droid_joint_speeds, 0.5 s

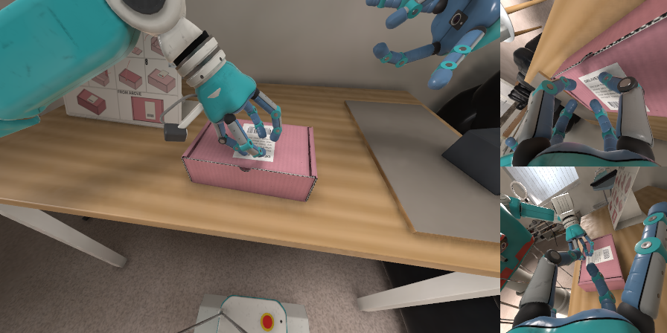R joints 88 66 -113 95 23 55 -147, 450 -152 988, -8 97 -21, 33 -17 -93, 17, tips 0 -15 123, 96 0 108, 0 15 123, -94 0 110. L joints 40 25 -44 108 61 -80 -24, 390 10 849, 2 -56 -83, 1 83 -56, 48, tips 0 38 125, 23 0 123, 0 -23 123, -23 0 123. Torso joints 433. Base. Head 5 46. Camera 157 7 1026, 69 6 -72, 9 -100 0

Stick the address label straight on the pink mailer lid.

[0.00, 0.00, 0.00, 0.00, 0.00, 0.00, 0.00, 0.86, 0.000, 0.000, 0.000, 0.000, 0.000, 0.000, 0.000, 0.000, 0.000, 0.000, 0.000, 0.000, 0.52, -0.05, -0.37, -0.20, 0.05, -0.37, -0.63, 0.55, 0.000, -0.014, -0.002, 0.005, 0.000, 0.000, 0.000, -0.006, 0.000, -0.006, 0.000, 0.000, 0.000, 0.000, 0.000, 0.000, 0.00, 0.00]
